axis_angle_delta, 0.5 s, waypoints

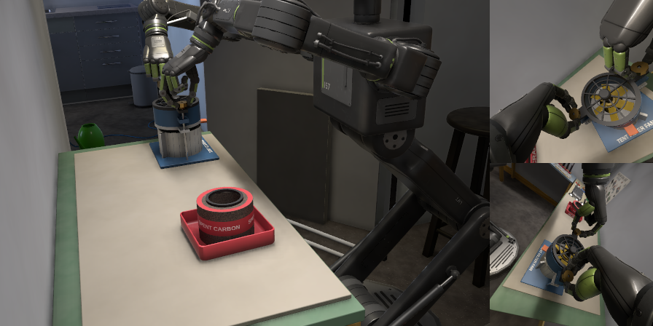R 481 -233 169, -1 -1 -100, 13 99 -1, 18, tips 13 31 123, 24 65 125, 6 62 124, -10 40 63, -21 39 57. L 476 -71 170, -1 0 -100, -100 3 1, 19, tips 16 -29 124, 23 -64 125, 6 -63 124, -9 -40 62, -21 -40 55. Base. Camera 672 1103 486, -26 -89 -38, -95 30 -4

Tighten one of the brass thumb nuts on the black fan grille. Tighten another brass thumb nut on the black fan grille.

right position: -0.2 0.1 0.0; rotation: -0.01 -0.01 -1.00 57.7; gripper: 0.4; thumb: 0.5 1.5 -0.4; index: -0.1 -0.6 -0.2; middle: -0.1 -0.7 -0.2; ring: 0.0 0.1 -0.5; little: 0.0 0.1 -0.4
left position: 0.0 -0.1 0.1; rotation: -0.01 -0.01 -1.00 57.4; gripper: 0.4; thumb: 0.0 -1.3 -0.4; index: -0.1 0.6 -0.2; middle: 0.0 0.4 -0.2; ring: 0.0 0.0 -0.4; little: 0.0 -0.1 -0.3
base: 0.0 0.0 0.0
